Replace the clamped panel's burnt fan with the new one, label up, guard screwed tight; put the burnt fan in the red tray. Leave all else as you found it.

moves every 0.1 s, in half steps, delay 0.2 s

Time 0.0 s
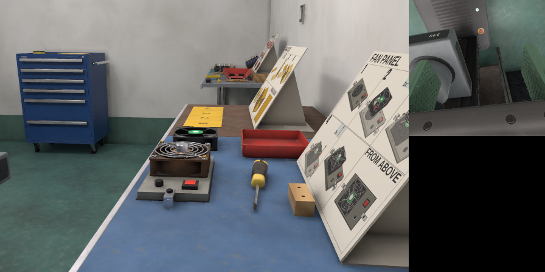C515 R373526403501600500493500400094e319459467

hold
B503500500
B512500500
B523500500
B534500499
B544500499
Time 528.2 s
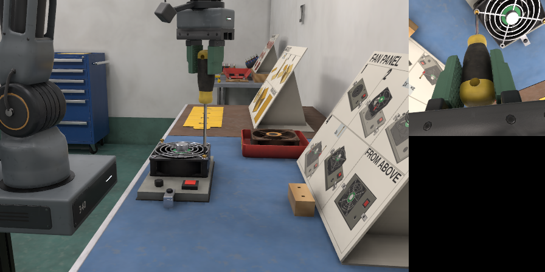C515 R500516430500600500414500551031e418459447

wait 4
R499500496502480499500
R499500496502446499500
R500500500500424500500
R500500500500416500500
R500498500500414500500
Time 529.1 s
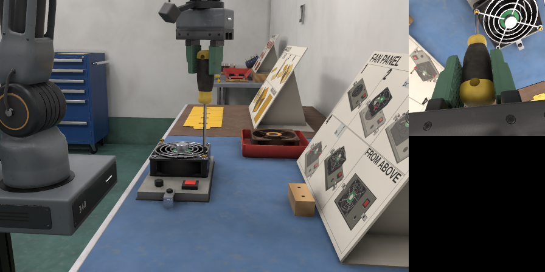C515 R500516430500600501406500534031e418459447

R500498500500414500500
R499500503499414498500
R503500501500414500500
R500500500500414500500
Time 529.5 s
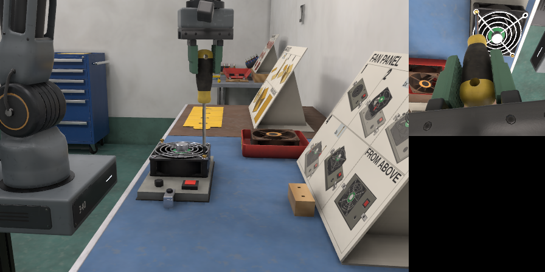C515 R501516430500600500404500473031e418459447

R500500500500414500500
R500498500500414500500
R500498500500414500500
R500500500500414500500
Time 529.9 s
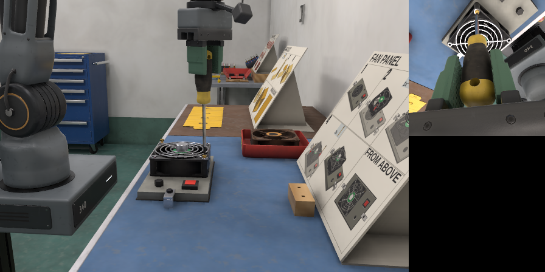C515 R501516430500600500439500420031e418459447

R500500500500414500500
R500500500500414500500
R500500500500414500500
R500500500500414500500
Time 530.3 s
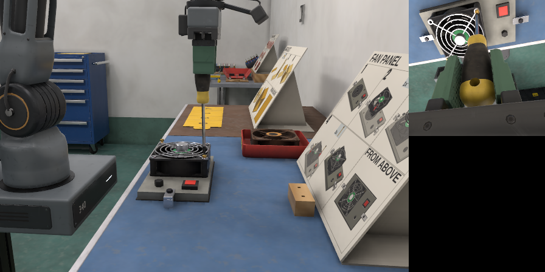C515 R501516430500600500499500400031e419459447

R502500499500414500500
R502500499500414500500
R499498496502414499500
R499498498502434499500
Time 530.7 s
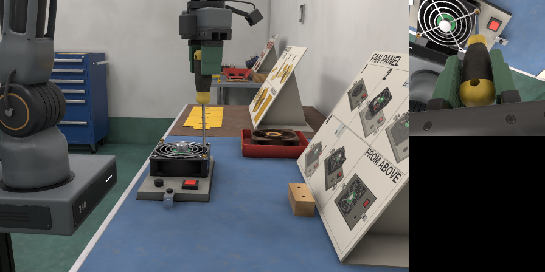C515 R501516431500600500559500419031e419459447

R500500500500468500500
hold
hold
hold
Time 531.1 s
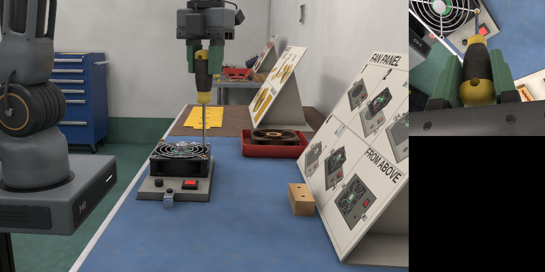C515 R501516430500600501589501454031e419459447

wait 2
R500502500
R500504500
R500506500
R500506500
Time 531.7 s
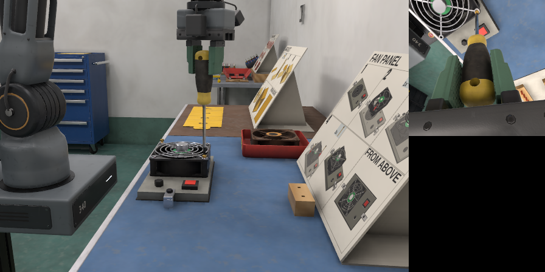C515 R501516431500600501589501454031e419459447

R500504500
R500504500
R500506500
hold
hold
R500504500
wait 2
R500506500
R500508500
hold
R498508501500512500500
R498508501500532500500
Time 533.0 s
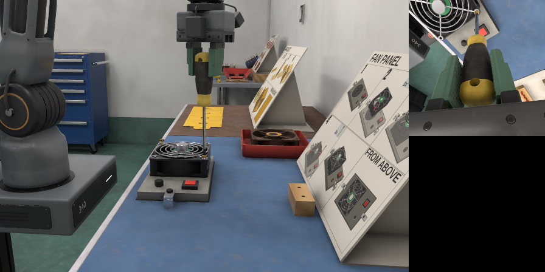C515 R501517431500600501589500454031e419459447

R498508501500548500500
R502506499501554502500
R502508499501554502500
R502508499501554502500
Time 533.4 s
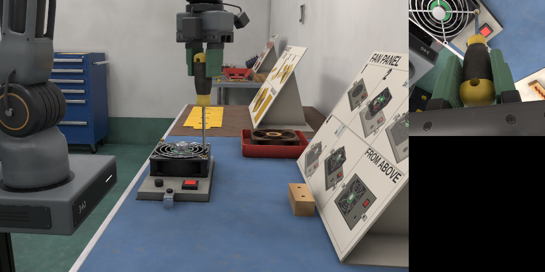C515 R501517431501600500578500437031e418459447

R498508501500554500500
R498508501500554500500
R499508503500554500500
R503508501501554502500
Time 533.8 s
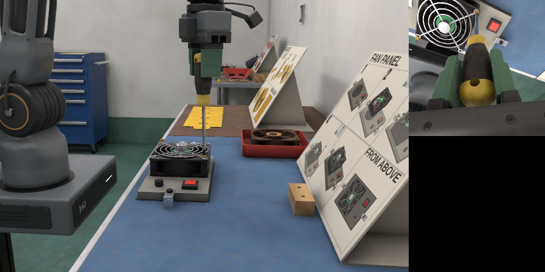C515 R501517430500600500547500412031e418459447

R503508501501554502500
R501508497503556501500
R499508498502556499500
R501508502500554500500
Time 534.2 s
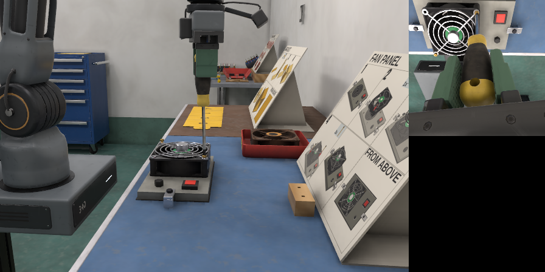C515 R501517430500600500509500400031e419459447

R499508503500554500500
R501508502500554500500
R501508497503554501500
R501508497503554501500
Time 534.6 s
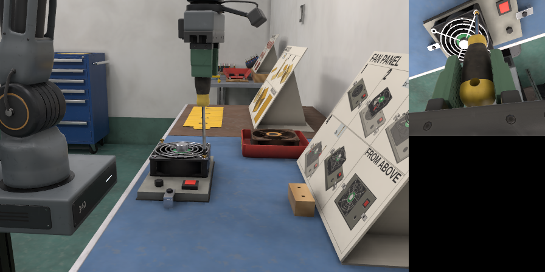C515 R501517430500600500469500405031e418459447

R501508502500556500500
R500508500500554500500
R501508502500554500500
R499508498502554499500
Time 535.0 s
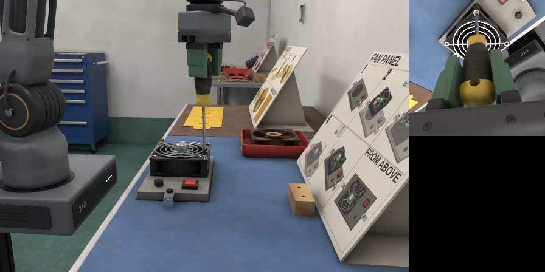C515 R501517430500600500435500424031e418459447

R501508502500554500500
R503508501501554502500
R502508499501554502500
R499508498502556499500
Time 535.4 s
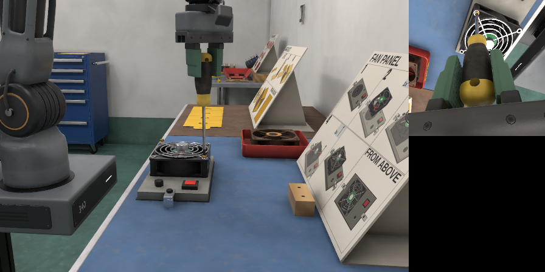C515 R501517430501600500410501456031e418459447

R500508500500554500500
R500506500500554500500
R500508500500554500500
R500508500500554500500
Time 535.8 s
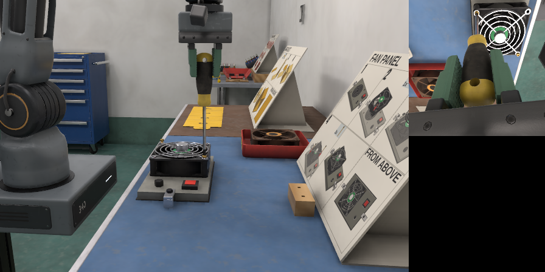C515 R500517430500600500400500494031e418459447

R502508499501554502500
R502508499501556502500
R500502500500542500500
R500496500500516500500
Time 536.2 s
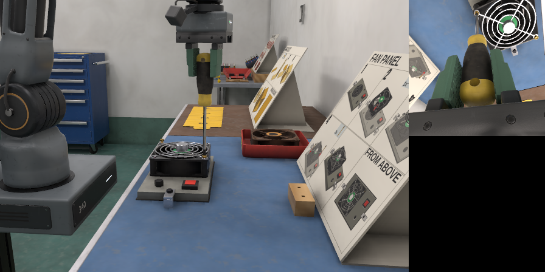C515 R500517430500600500406500533031e418459447

R500496500500496500500
R500498500500490500500
R500498500
R500496500500498500500
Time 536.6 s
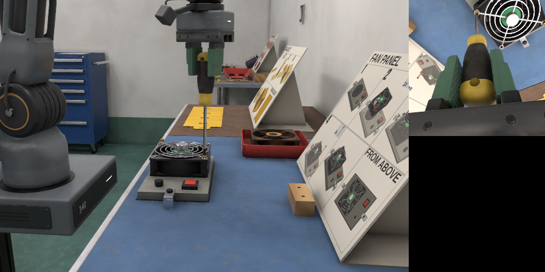C515 R500517430500600500412500548031e418459447

R500494500
R500494500
hold
hold
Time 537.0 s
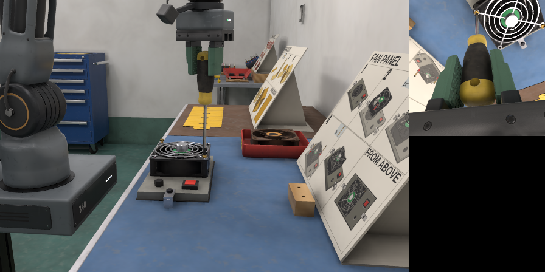C515 R500516430500600500411500546031e418459447

hold
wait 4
R500500500500480500500
R500500500500446500500
R502500499500424500500
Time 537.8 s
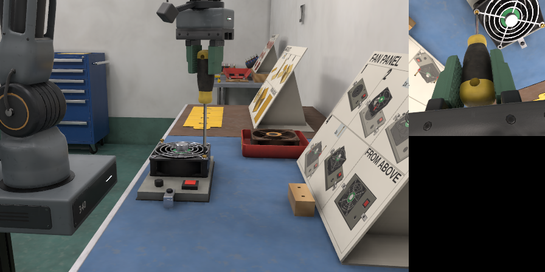C515 R500516430500600500410500544031e418459447

R502498499500416500500
R500498500500414500500
R500500500500416500500
R500500500500414500500
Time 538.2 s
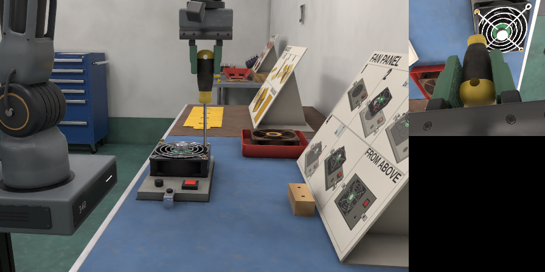C515 R501516430500600500401500490031e418459447

R500500500500414500500
R498498501500414500500
R498498501500414500500
R500500500500412500500
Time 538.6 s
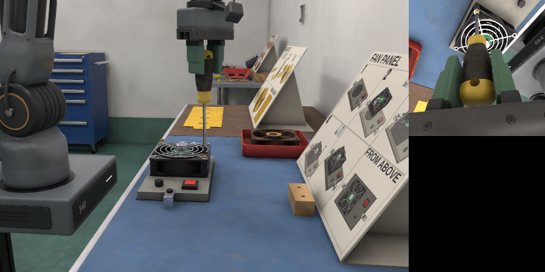C515 R501516430500600500426500433031e419459447

R500500500500414500500
R500500500500414500500
R500500500500414500500
R502500499500414500500
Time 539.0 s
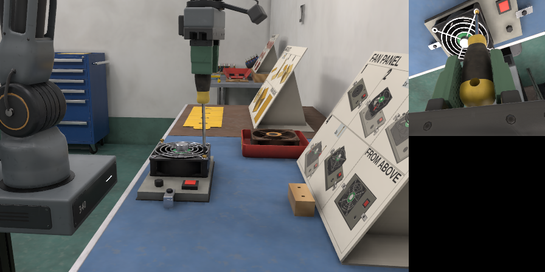C515 R501516430500600500482500402031e418459447

R502500499500414500500
R500500500500414500500
R500500500500414500500
R500498500500414500500
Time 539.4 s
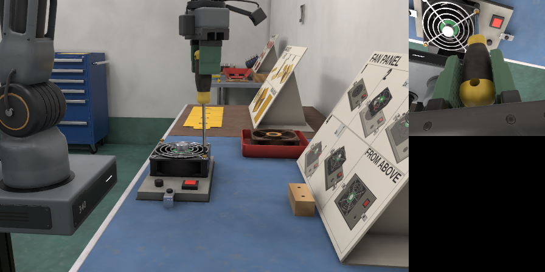C515 R501516430500600500544500410031e419459447

R500498500500414500500
R500500500500432500500
R500500500500468500500
hold
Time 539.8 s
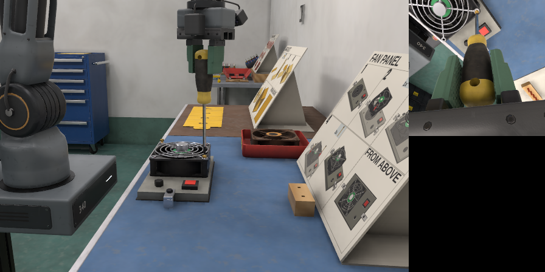C515 R501516431500600500588500453031e419459447

hold
R500500500500500500500
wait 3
R500502500
R500504500
R500506500
R498504501
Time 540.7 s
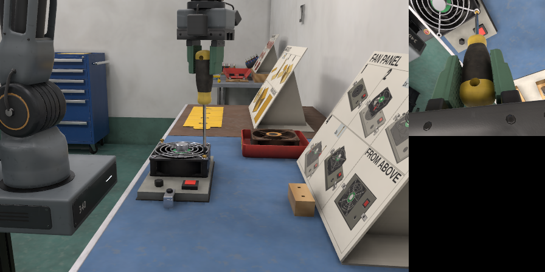C515 R501516431500600500592500461031e419459447

R498504501
R500504500
R500506500
hold
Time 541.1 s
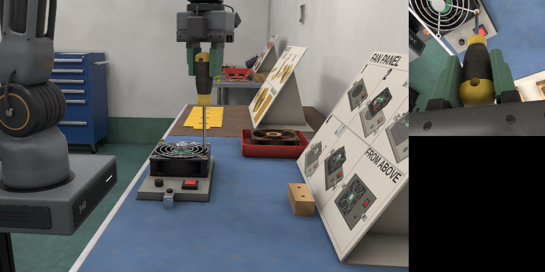C515 R501517431500600500592500461031e418459447

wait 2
R500504500
hold
R500506500
R500508500
hold
R497508499502512499500
R497508499502532499500
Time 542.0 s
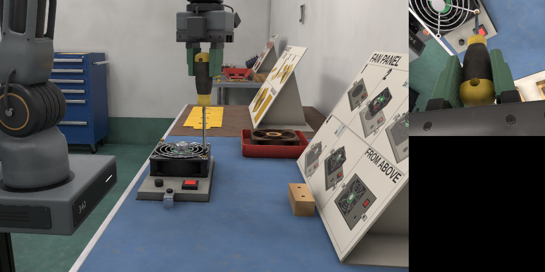C515 R501517431500600500592500461031e418459447

R502508499501548502500
R500506500501554502500
R500506500501554502500
R498508501500554500500
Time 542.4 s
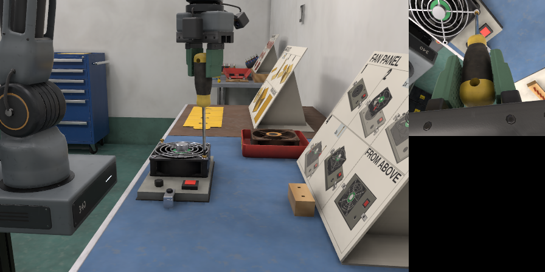C515 R501517430500600500579500439031e418459447

R500508500501554502500
R502508499501556502500
R503508501501556502500
R502508499501554502500
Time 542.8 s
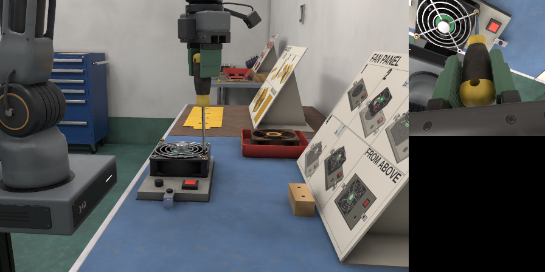C515 R501517430501600500549500413031e418459447

R499508503500554500500
R499508503500554500500
R502508499501554502500
R501508497503554501500
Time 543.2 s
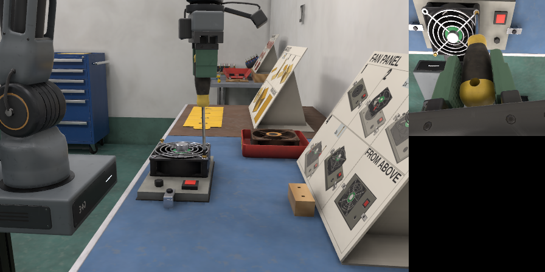C515 R501517430501600500510500401031e418459447

R501508497503554501500
R498508501500556500500
R499508503500556500500
R499508503500554500500
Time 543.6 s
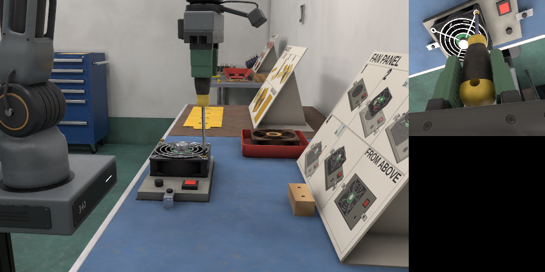C515 R501517430501600500471501404031e418459447

R503508501501554502500
R503508501501554502500
R503508501501554502500
R499508498502554499500
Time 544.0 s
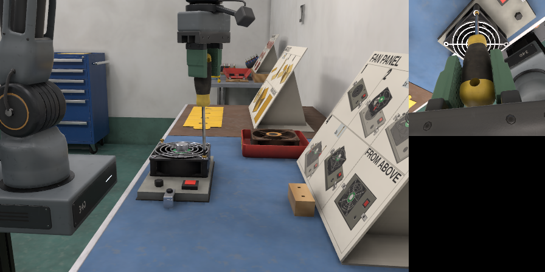C515 R501517430500600500436500423031e418459447

R499508498502554499500
R501508502500554500500
R502508499501556502500
R503508501501554502500
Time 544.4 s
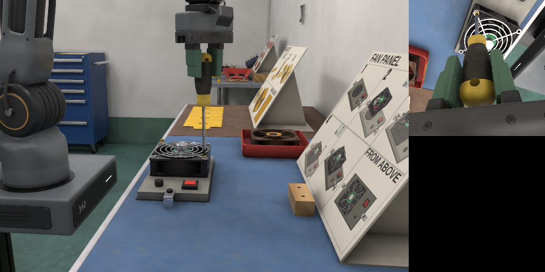C515 R500517430501600500411501454031e418459447

R501508502500554500500
R500508500500554500500
R499508498502554499500
R503508501501556502500
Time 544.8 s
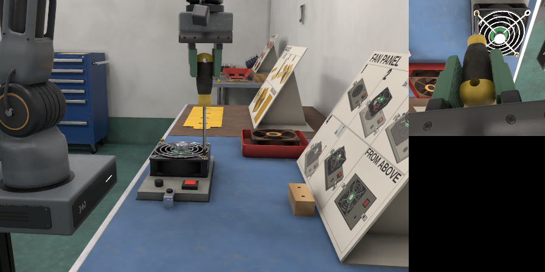C515 R500517430500600499400500493031e418459447

R499508503500556500500
R501508502500554500500
R499502498502540499500
R502498499501516502500
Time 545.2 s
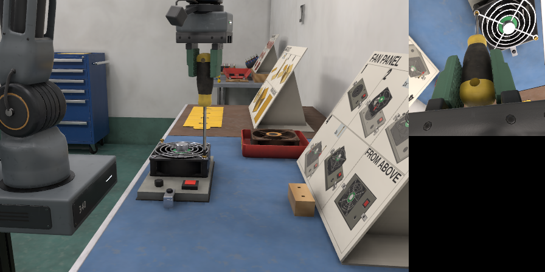C515 R500517430501600500405501533031e418459447

R500496500500498500500
R500496500500490500500
R500498500500492500500
R500496500
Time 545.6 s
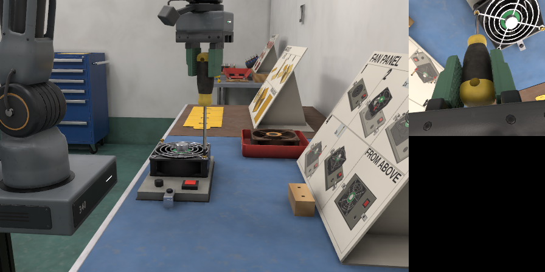C515 R500517430500600500409500542031e418459447

hold
R500494500
hold
hold
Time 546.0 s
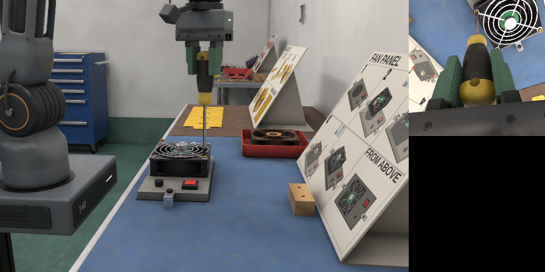C515 R500516430500600500408500539031e418459447

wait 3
R500498500
hold
R500500500500480500500
R500500500500446500500
R500500500500424500500
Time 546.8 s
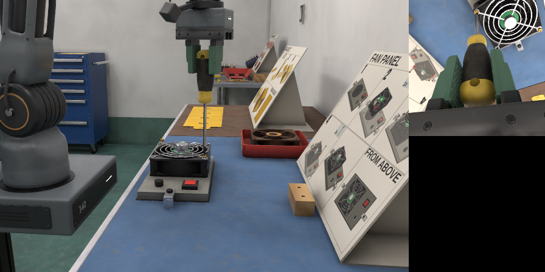C515 R500516430500600500408500539031e418459447

R499500498500416500500
R499500498500414500500
R498500501500414500500
R498498501500416500500
